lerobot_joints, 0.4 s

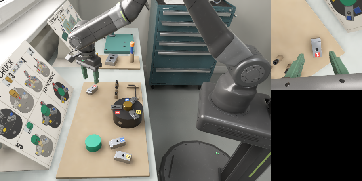R joints -13 56 65 0 59 117, 674 74 90, 0 0 -100, 97 -24 0, 56. Torso joints 471. Base. Camera 275 678 602, 22 -74 -64, -95 -31 4
{"j1.pos": -12.9, "j2.pos": 56.1, "j3.pos": 64.8, "j4.pos": 0.1, "j5.pos": 58.9, "j6.pos": 116.8, "grip.pos": 51, "t1.pos": 470.9, "forward.pos": 0.0, "left.pos": 0.0, "turn_left.pos": 0.0}

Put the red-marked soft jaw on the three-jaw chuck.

{"j1.pos": -12.9, "j2.pos": 60.3, "j3.pos": 65.2, "j4.pos": 0.0, "j5.pos": 54.4, "j6.pos": 116.9, "grip.pos": 40, "t1.pos": 470.9, "forward.pos": -0.1, "left.pos": 0.1, "turn_left.pos": 0.0}
